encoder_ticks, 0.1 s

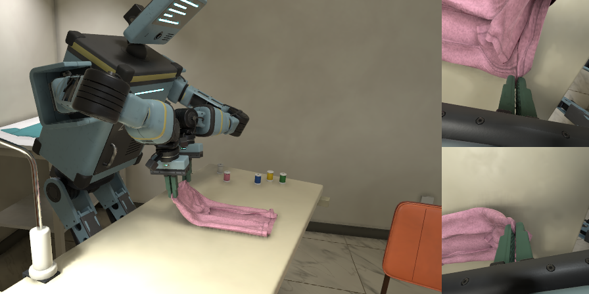R joints 128 38 -122 138 -108 60 1, 336 -131 854, 7 13 -99, -98 -18 -9, 4. L joints 90 19 -86 131 58 -97 29, 311 5 854, 14 -14 -98, -97 -20 -11, 4. Torso joints 412. Base. Camera 857 -1045 1303, -36 89 -27, 92 39 5
3505,2485,662,3613,820,2733,2062,4,3074,2259,1065,3539,2703,945,2373,4,412,0,0,2048

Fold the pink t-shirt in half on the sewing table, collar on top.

3533,2486,687,3586,887,2739,2014,6,3100,2267,1102,3528,2749,938,2349,6,412,0,0,2048
